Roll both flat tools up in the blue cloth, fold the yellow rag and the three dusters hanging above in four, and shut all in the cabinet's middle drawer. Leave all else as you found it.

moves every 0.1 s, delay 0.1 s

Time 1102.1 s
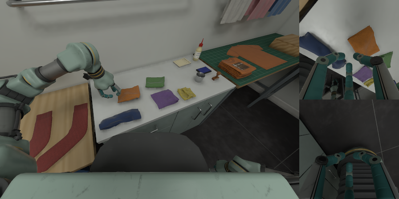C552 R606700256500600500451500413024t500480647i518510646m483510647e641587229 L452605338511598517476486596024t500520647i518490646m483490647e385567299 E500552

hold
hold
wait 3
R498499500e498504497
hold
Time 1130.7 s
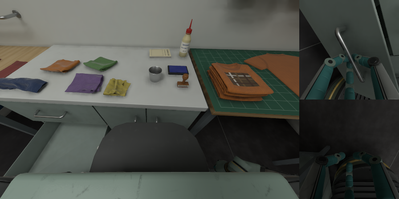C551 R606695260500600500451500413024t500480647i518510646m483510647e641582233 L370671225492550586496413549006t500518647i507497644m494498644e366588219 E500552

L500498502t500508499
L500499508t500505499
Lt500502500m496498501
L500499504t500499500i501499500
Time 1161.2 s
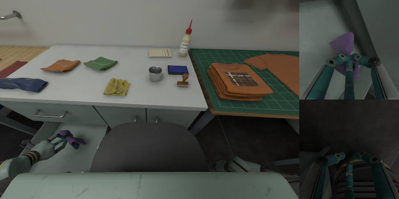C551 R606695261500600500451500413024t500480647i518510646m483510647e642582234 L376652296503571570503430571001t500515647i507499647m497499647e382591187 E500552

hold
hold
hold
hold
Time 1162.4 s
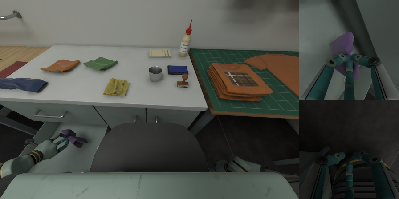C551 R606695261500600500451500413024t500480647i518510646m483510647e641582233 L376653297503571571504429571001t500515647i507499647m497499647e383593187 E500552

hold
hold
hold
hold
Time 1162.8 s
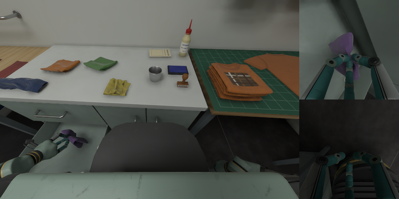C551 R606695261500600500451500413024t500480647i518510646m483510647e641582233 L376653297503571571504429571001t500515647i507499647m497499647e383593187 E500552

hold
hold
hold
hold
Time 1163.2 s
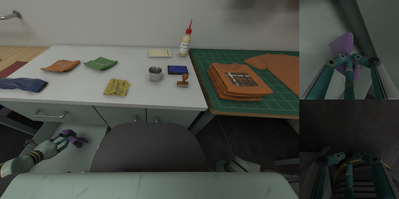C551 R606695261500600500451500413024t500480647i518510646m483510647e641582233 L376653297503571571504429571001t500515647i507499647m497499647e383593187 E500552

hold
hold
hold
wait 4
L500498500498501499500
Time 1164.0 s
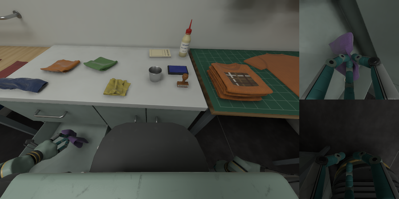C551 R606695261500600500451500413024t500480647i518510646m483510647e641582233 L376653297503571571504429571001t500515647i507499647m497499647e383593187 E500552

L499497501496501499500
L499496502492501498500
L499496503489502497500
L499495504487502496500
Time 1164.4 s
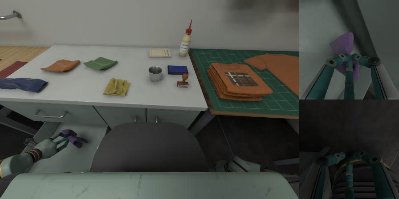C551 R606695261500600500451500413024t500480647i518510646m483510647e641582233 L376652297506575566503434575001t500515647i507499647m497499647e379590191 E500552

L499495504486502495500
L499495504485502495500
L499495504485502496500
L499495504485502496500
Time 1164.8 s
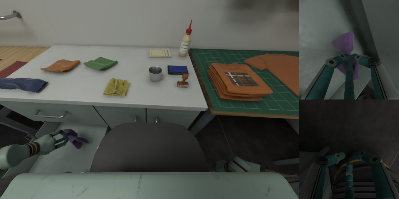C551 R606695261500600500451500413024t500480647i518510646m483510647e641582233 L376651298511583554502445584001t500515647i507499647m497499647e372584197 E500552

L499495504486502496500e480480531
L498495504486502496500e482481531
L498495505486503496500e482478534
L499495505486502496500e481471537
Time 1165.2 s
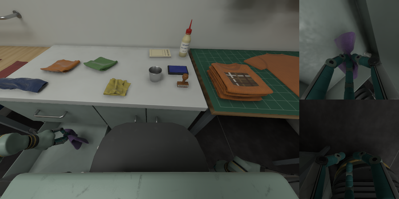C551 R606695261500600500451500413024t500480647i518510646m483510647e641582233 L375650299515590540502459591001t500515646i507499647m497499647e365578207 E500552

L499495504487502496500e482467538
L499496503489502496500e486471533
L500496503492501497500e491480525
L500497501495501498500e495488516
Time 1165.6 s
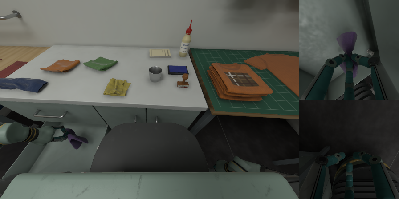C551 R606695261500600500451500413024t500480647i518510646m483510647e641582233 L375650300521594525502474596001t500515646i507499647m497499647e359567220 E500552

L500498500
hold
hold
hold
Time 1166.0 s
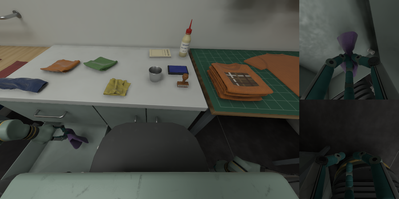C551 R606695261500600500451500413024t500480647i518510646m483510647e641582233 L375649300522595523502476597001t500515646i507499647m497499647e358565222 E500552

hold
hold
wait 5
L500499498
L499499493499500501500
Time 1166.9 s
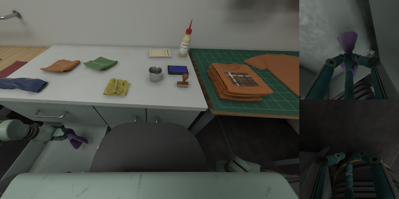C551 R606695261500600500451500413024t500480647i518510646m483510647e642582233 L375649300522595523502476597001t500515646i507499647m497499647e358565222 E500552

L498499485497500501500e500493493
L497498477496500501500e500489490
L496498470495500501500e501488486
L496498467494500501500e501487484
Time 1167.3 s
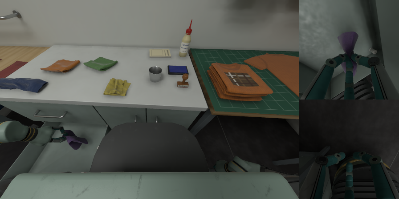C551 R606695261500600500451500413024t500480647i518510646m483510647e642582233 L375649295521596520503479598001t500515646i507499647m497499647e359563219 E500552

L496498466494501502500e502488483
L496499466494501501500
L495500466495501501500
L495503466496500500500
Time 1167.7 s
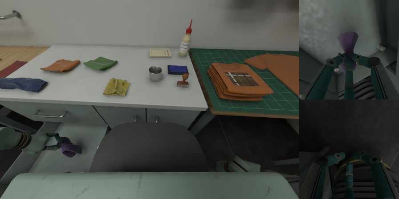C551 R606695261500600500451500413024t500480647i518510646m483510647e642582233 L373649284520597514504485599001t500515646i507499647m497499647e360559213 E500552

L495505466497500500500
L495506471498500500500
L496505477498500500500
L498503486e504503489
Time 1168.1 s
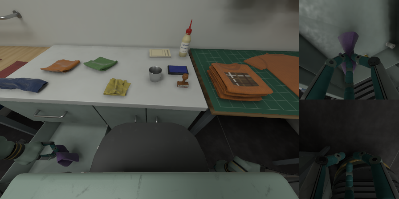C551 R606695261500600500451500413024t500480647i518510646m483510647e642582233 L372651275520597511504488599001t500515646i507499647m497499647e361559207 E500552

Le502501494
hold
hold
hold
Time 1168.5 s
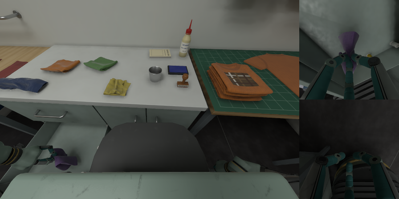C551 R606695261500600500451500413024t500480647i518510646m483510647e641582233 L371652272520598510504489599001t500515646i507499647m497499647e362559205 E500552

hold
hold
hold
L501499500
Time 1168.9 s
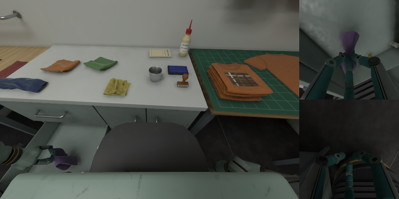C553 R606699259500600500451500413024t500480647i518510646m483510647e641586231 L371656269520598510504489599001t500515646i507499647m497499647e362563203 E500552

hold
hold
L500499500
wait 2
L500501502
L501503505
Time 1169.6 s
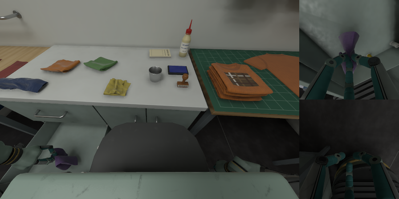C553 R606699259500600500451500413024t500480647i518510646m483510647e641586231 L371656270520598510504489599001t500515646i507499647m497499647e361563203 E500552

L502507509
L503510513e492494524
L503512516e491493529
L503512518e490489535
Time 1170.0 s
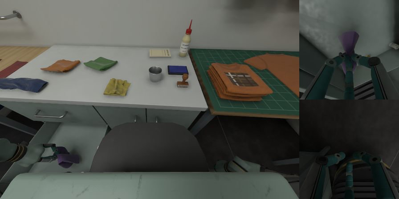C553 R606699259500600500451500413024t500480647i518510646m483510647e641586231 L371659274520598510504489599001t500515646i507499647m497499647e359562210 E500552

L503510520501500501500e492492533
L504508521502500501500e493492533
L504507522e494492533
L504506523502500500500e495494533
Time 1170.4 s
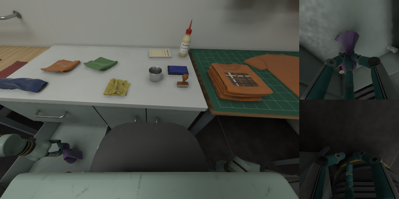C553 R606699259500600500451500413024t500480647i518510646m483510647e641586231 L372663280519598511504488599001t500515646i507499647m497499647e357560220 E500552

L504506523502500500500e496495532
L503506522503500500500e498498529
L503508521504499500500
L503509521505499500500
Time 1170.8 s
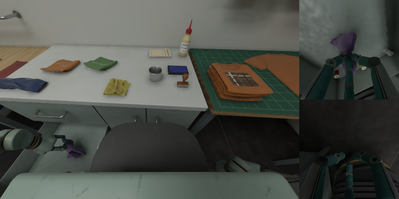C551 R606695261500600500451500413024t500480647i518510646m483510647e641582233 L374661290519597513504486599001t500515646i507499647m497499647e356554232 E500552

L503511520505499500500
L503512519506500500500
L503513517506500500500
L502512515506500500500
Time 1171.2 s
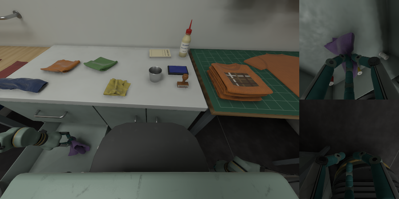C553 R606699259500600500451500413024t500480647i518510646m483510647e641586231 L375670294520596519503480598001t500515646i507499647m497499647e356559237 E500552

L502510512e501505514
L501507508503499500500e502505509
L501504505e502504504
hold
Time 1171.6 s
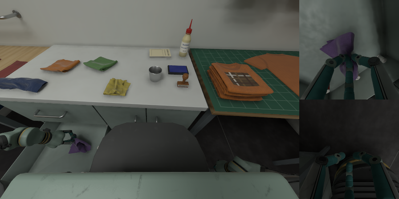C551 R606695261500600500451500413024t500480647i518510646m483510647e642582233 L376668300520595523503476597001t500515646i507499647m497499647e356557243 E500552

hold
hold
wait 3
L500501501
L501504504501500500500
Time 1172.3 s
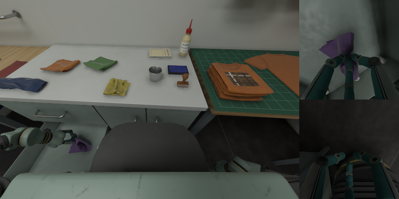C551 R606695261500600500451500413024t500480647i518510646m483510647e642582233 L376669300520595523502476597001t500515646i507499647m497499647e357557244 E500552

L501508506501500501500
L501511508502500501500
L501513509502500502500
L500514509502500502500
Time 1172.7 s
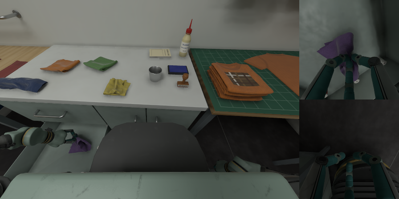C551 R606695261500600500451500413024t500480647i518510646m483510647e642582233 L376671303519595525503474597001t500515646i507499647m497499647e357558248 E500552

L500514510502499502500e504511515
L500515509502499502500
L500515508502499503500
L500515507503499503500
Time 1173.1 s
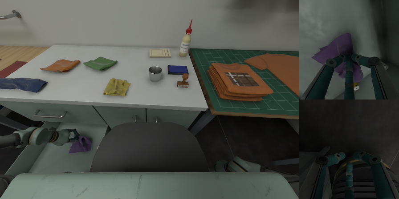C551 R606695261500600500451500413024t500480647i518510646m483510647e642582233 L376676305517595526503473596001t500515646i507499647m497499647e358561252 E500552

L499515508503499504500
L499515507503500504500
L500513506502500503500
L499509504502500502500
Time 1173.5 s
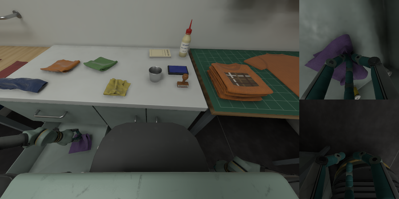C553 R605699259500600500451500413024t500480647i518510646m483510647e641586231 L375686306513595529503470595001t500515646i507499647m497499647e359570254 E500552

L500505502
hold
hold
L500499500
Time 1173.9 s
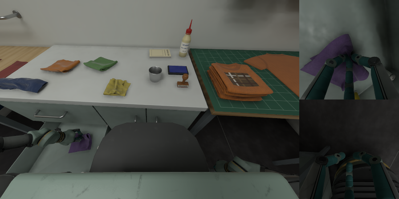C553 R605699259500600500451500413024t500480647i518510646m483510647e641586231 L375688307512594531503469595001t500515646i507499647m496499647e360571255 E500552

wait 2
L500499502501500501500
L500499504503501501500
L500500507505502502500
L500501509507503503500
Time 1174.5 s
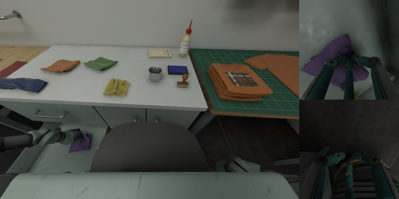C553 R605699259500600500451500413024t500480647i518510646m483510647e641586231 L375688307511594531504468595001t500515646i507499647m496499647e360572255 E500552

L501501512508503503500
L501501513508504503500
L501500514508504503500
L501500515508504504500
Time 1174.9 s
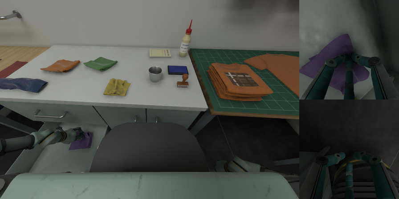C553 R605699259500600500451500413024t500480647i518510646m483510647e641586231 L375689312510592539509460591001t500515646i507499647m496499647e360575253 E500552

L501500515509503504500
L502500515509503504500
L502500515509503503500
L503500516509503503500
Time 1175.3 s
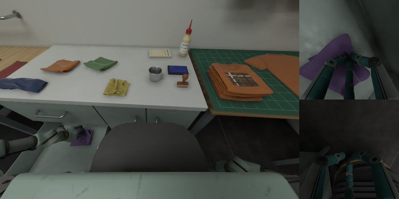C553 R605699259500600500451500413024t500480647i518510646m483510647e641586231 L376689317508588547514452587001t500515646i507499647m496499647e360579250 E500552

L503500516508503503500
L503500515508503503500
L502500512506502503500
L501500508505502502500
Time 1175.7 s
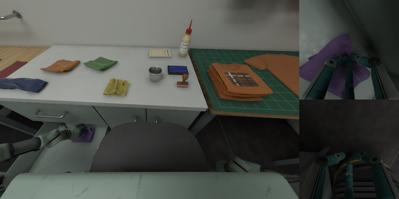C553 R605699259500600500451500413024t500480647i518510646m483510647e641586231 L377689321507584554518446582001t500515647i507499647m496499647e361584248 E500552

L500499505
hold
hold
hold
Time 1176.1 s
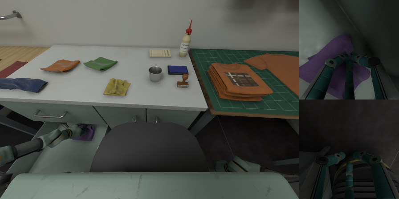C553 R605699259500600500451500413024t500480647i518510646m483510647e641586231 L377689324506582557520443580001t500515647i507499647m496499647e362587246 E500552

hold
Lt500506498i503496500m496497500
Lt500506499
Lt500508500i502496500
Lt500511502i500498500m498497501
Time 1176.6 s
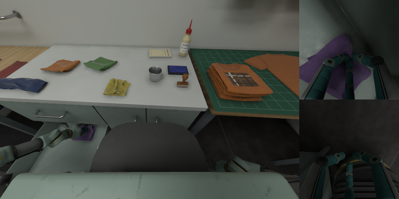C553 R605699259500600500451500413024t500480647i518510646m483510647e641586231 L377689324506582557520443580010t500521645i509496647m493497646e362587246 E500552

Lt500511501m498498500
Lt500511501m499499500
Lt500511500
Lt500511500
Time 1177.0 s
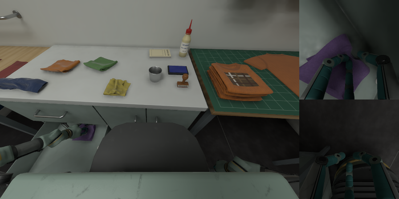C553 R605699259500600500451500413024t500480647i518510646m483510647e641586231 L377689324506582557520443580020t500536647i508496647m492496646e362587246 E500552

Lt500509500
hold
hold
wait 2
L500494496e498498494
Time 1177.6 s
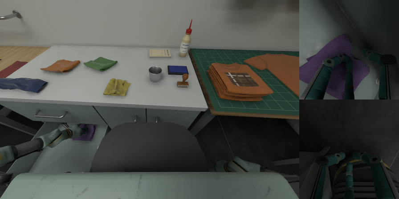C553 R605699259500600500451500413024t500480647i518510646m483510647e641586231 L377689324506582557520443580026t500544647i508496647m492496646e362587246 E500552

L500488492499501499500e495490492
L500481485497501498500e492481490
L500475481495501496500e490472492
L498470479493501497500
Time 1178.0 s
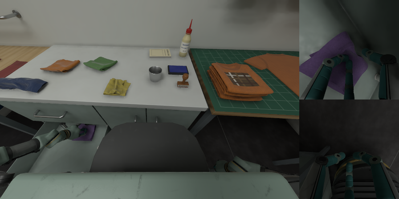C551 R606695261500600500451500413024t500480647i518510646m483510647e642582233 L378682322510584554519445582026t500545647i508495647m492496646e361579246 E500552

L496465478492501498500
L498469474489501497500
L499474472488501496500
L499476471488501495500
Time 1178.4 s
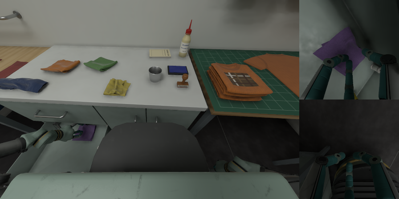C553 R605699259500600500451500413024t500480647i518510646m483510647e641586231 L376678313512587547518451586026t500545647i508495647m492495646e358573242 E500552

L499477470488501494500
L500478469488501494500
L500479470488501494500
L501483474490501495500
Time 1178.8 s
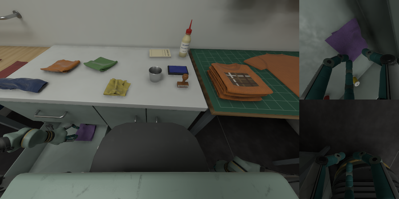C553 R606699259500600500451500413024t500480647i518510646m483510647e641586231 L376671304518592535516462591026t500545647i508495647m492495646e356563239 E500552

L501487480492501496500
L501492487
L500495493
hold
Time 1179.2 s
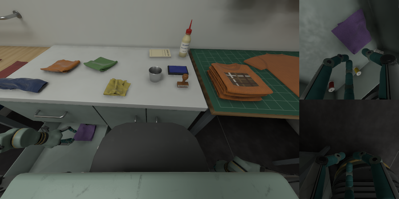C553 R605699259500600500451500413024t500480647i518510646m483510647e641586231 L376667297522594527516470594026t500545647i508495647m492495646e355557237 E500552

hold
hold
L500496499
L500492497499500500500
L501484495498500500500
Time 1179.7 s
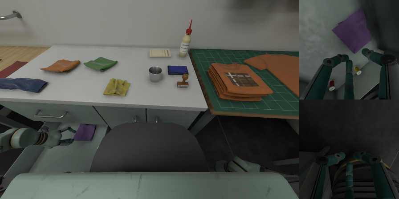C553 R606699259500600500451500413024t500480647i518510646m483510647e641586231 L376666296522594526516470594026t500545647i508495647m492495646e356556236 E500552

L501477493497501500500
L502469491497501501500
L502464489496502501500e501477486
L503458488495502501500e502473483
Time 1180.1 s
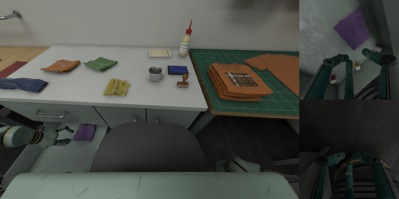C553 R606699259500600500451500413024t500480647i518510646m483510647e641586231 L376658294521595523517473595026t500545647i508495647m492495646e356550233 E500552

L504453488494502500500e503473482
L506449489494502500500
L507447490493502500500
L507447492493502500500
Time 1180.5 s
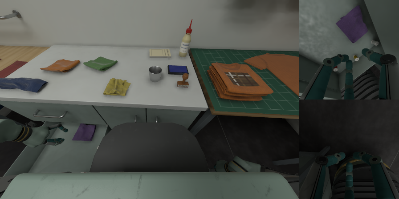C551 R606695261500600500451500413024t500480647i518510646m483510647e642582233 L378640293521596517519479596026t500545647i508495647m492495646e357538231 E500552

L508447495493502501500
L509446497495502501500
L510445499496502502500
L510444500498502503500
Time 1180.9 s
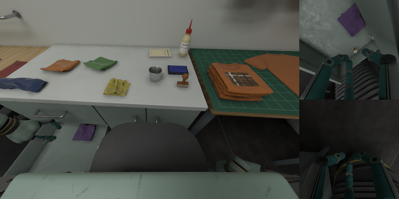C551 R606695261500600500451500413024t500480647i518510646m483510647e642582233 L380623291520597510521486597026t500545647i508495647m492495646e359530227 E500552

L512444502498502503500e505484490
L513445504498501503500
L515445505498501503500
L516447506498501503500
